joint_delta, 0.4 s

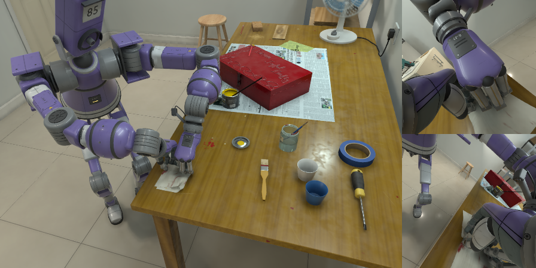R joints 124 -6 -84 43 119 -87 -88, 542 135 15, 2 3 -100, -71 70 1, 13, tips 15 33 124, 21 61 125, 4 61 125, -13 60 121. L joints 130 57 -95 99 95 -47 -5, 593 177 15, -2 -5 -100, -71 70 -2, 0, tips 16 -32 123, 21 -46 124, 6 -46 124, -13 -47 122. Torso joints 213. Camera 1293 -64 767, -71 32 -63, 45 89 -6

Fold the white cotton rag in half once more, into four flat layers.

R494495498489499500491487t504534484i499480492m501489495r500496500 L495499497497499504498500t504466484i498519490m499508495r500499500
